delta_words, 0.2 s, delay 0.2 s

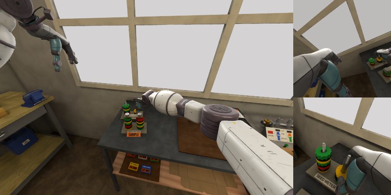R -88 595 754, -32 95 -5, -13 1 99, 29, tips 24 25 135, 24 92 137, 9 56 79. L -399 132 540, 0 100 0, 7 0 -100, 119, tips 22 14 152, 30 -130 154, 6 -130 154. Base. Camera 661, 0 52 86, 100 0 0

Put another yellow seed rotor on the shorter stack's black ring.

R down 15 tipaway 0 close 15t500510497i501491497m500500501 L up 1 near 1 B500500500
